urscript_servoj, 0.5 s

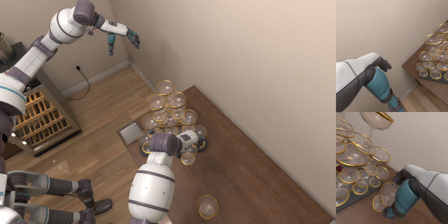R joints 87 42 -69 105 -131 71 -138, 767 -97 178, 1 -2 -100, 95 32 0, 78, tips 22 8 153, 29 107 154, 6 106 154. L joints 62 71 -13 118 70 -91 31, 620 445 406, 0 0 -100, -100 0 0, 119, tips 21 13 152, 30 -130 154, 6 -130 154. Torso joints 494. Camera 644 -530 1123, 8 58 -81, 95 -29 -11
servoj([1.5158, 0.7331, -1.2052, 1.8333, -2.2874, 1.2310, -2.4107]) # right
rq_move(87) # right
set_thumb([0.022, 0.008, 0.153]) # right
set_index([0.029, 0.107, 0.154]) # right
set_middle([0.006, 0.106, 0.154]) # right
servoj([1.0799, 1.2465, -0.2245, 2.0618, 1.2142, -1.5928, 0.5344]) # left
rq_move(0) # left
set_thumb([0.021, 0.013, 0.152]) # left
set_index([0.030, -0.130, 0.154]) # left
set_middle([0.006, -0.130, 0.154]) # left
set_torso([0.494])

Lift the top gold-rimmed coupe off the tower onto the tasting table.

servoj([1.4506, 0.7300, -1.2359, 1.8055, -2.3580, 1.1555, -2.3983]) # right
rq_move(119) # right
set_thumb([0.023, 0.020, 0.153]) # right
set_index([0.030, 0.098, 0.154]) # right
set_middle([0.006, 0.103, 0.154]) # right
servoj([1.0786, 1.2473, -0.2240, 2.0622, 1.2147, -1.5922, 0.5346]) # left
